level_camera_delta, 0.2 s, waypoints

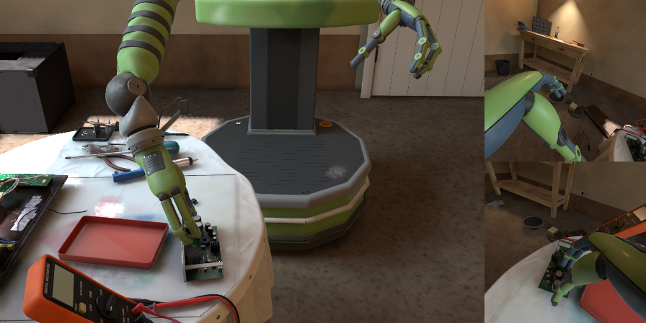R -100 567 721, 34 94 4, 14 0 -99, 55, tips 15 6 146, 23 76 143, 6 76 143. L 264 352 918, -49 65 -58, -64 18 75, 118, tips 15 27 141, 23 -110 144, 6 -110 144. Camera 604, -1 52 85, 100 2 0

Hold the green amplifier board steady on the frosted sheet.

R500500500500500500492t499505500i500496500m500496500 L500500500
